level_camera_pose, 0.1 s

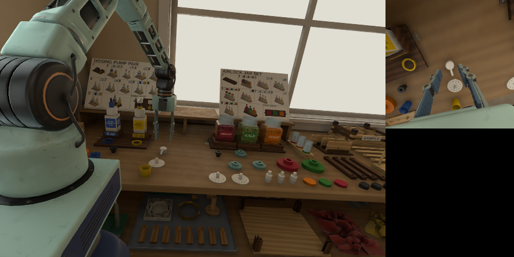R -107 340 801, 0 100 -1, 100 0 -8, 50. Base. Camera 1289, 3 35 94, 100 -8 0
R473585450500600499600500492050 B500500500

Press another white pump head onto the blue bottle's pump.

R473585450500600499600500491050
